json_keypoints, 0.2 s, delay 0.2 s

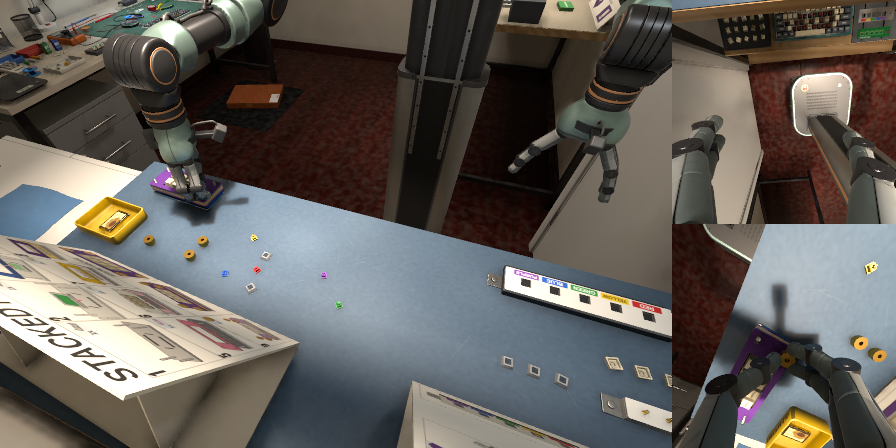R 409 -357 47, 0 -1 -100, 85 53 0, 6, tips 0 -11 145, 12 12 147, -12 12 146. L 173 263 62, -1 -1 -100, -13 -99 1, 126, tips 0 75 145, 12 -74 147, -12 -74 147. Base. Camera 749 74 471, -61 -27 -75, -37 93 -3
{"right": {"points": [408.9, -356.0, 167.4, 397.8, -363.3, 47.4, 419.5, -349.9, 47.3], "thumb": [0.0, -11.0, 145.2], "index": [11.5, 11.6, 146.5], "middle": [-11.5, 11.7, 146.1]}, "left": {"points": [173.8, 263.5, 182.3, 163.3, 190.4, 62.8, 182.5, 335.2, 61.8], "thumb": [0.0, 75.1, 145.4], "index": [11.5, -74.1, 146.5], "middle": [-11.5, -74.1, 146.5]}, "base": [0.0, 0.0, 0.000]}

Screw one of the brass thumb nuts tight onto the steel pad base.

{"right": {"points": [408.3, -353.3, 167.5, 398.7, -350.6, 47.5, 417.7, -356.8, 47.5], "thumb": [0.0, 2.9, 138.7], "index": [11.5, -0.5, 141.4], "middle": [-11.5, 1.2, 142.0]}, "left": {"points": [173.6, 263.6, 182.3, 163.2, 190.4, 62.9, 182.3, 335.2, 61.7]}, "base": [0.0, 0.1, 0.000]}
